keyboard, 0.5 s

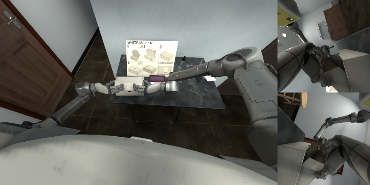R 6 567 421, -73 23 64, -68 -25 -69, 88, tips 10 -3 133, 24 100 135, 6 102 135, -11 103 131. L -151 567 417, 71 23 66, -70 24 67, 89, tips 10 3 133, 25 -102 135, 7 -102 135, -11 -103 132. Base. Camera 701, 0 85 53, 100 0 0

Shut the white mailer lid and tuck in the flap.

R> a5 f12 w2 i9 e7 l5 x13 thumb 0 2 0 index 0 1 0 L> d6 f12 w2 i9 q7 j5 x14 thumb 0 -3 1
